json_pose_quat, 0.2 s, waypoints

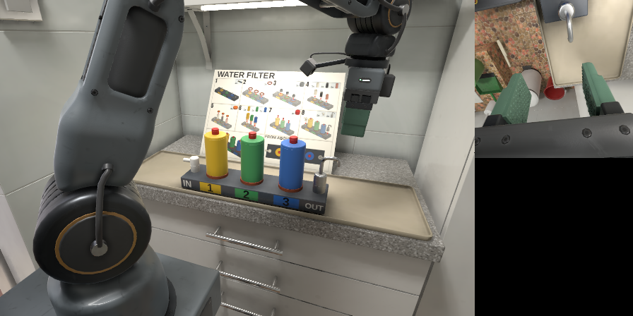R 410 -285 211, 0 6 -100, 100 1 0, 62. Camera -133 -261 364, 85 33 -40, 36 -93 -2
{"arm": {"position": [0.410, -0.285, 0.211], "rotation": [0.021, -0.704, -0.709, -0.019], "gripper": 0.062}}

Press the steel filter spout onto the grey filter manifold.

{"arm": {"position": [0.398, -0.302, 0.235], "rotation": [0.006, -0.705, -0.710, -0.003], "gripper": 0.080}}
